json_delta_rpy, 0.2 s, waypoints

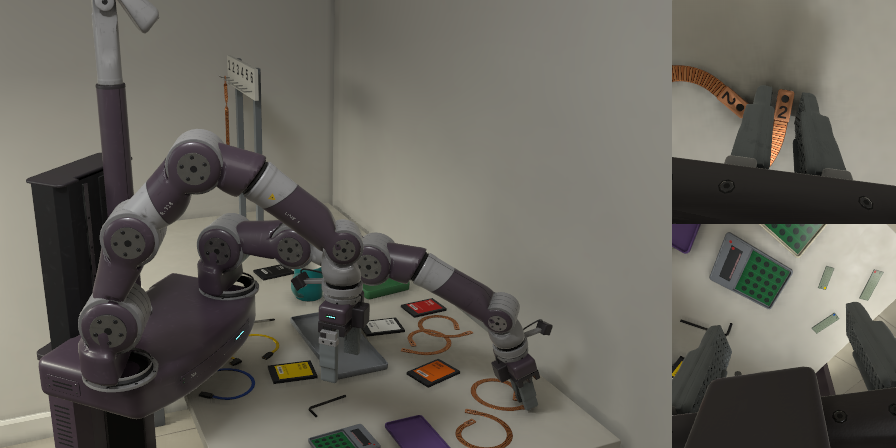R 413 -27 221, 0 0 -100, 0 -100 0, 94. L 699 305 21, 27 22 -94, 63 -77 1, 21. Base. Camera 864 -1152 923, -36 87 -34, 92 39 1

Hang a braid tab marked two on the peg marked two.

{"right": {"rotation": {"roll": 0.0, "pitch": -0.1, "yaw": 0.0}}, "left": {"position": {"x": 0.5, "y": 0.2, "z": -4.4}, "rotation": {"roll": 0.1, "pitch": -0.2, "yaw": -0.2}}, "base": {"forward": 0.2, "left": -0.2, "turn_left": 0.0}}
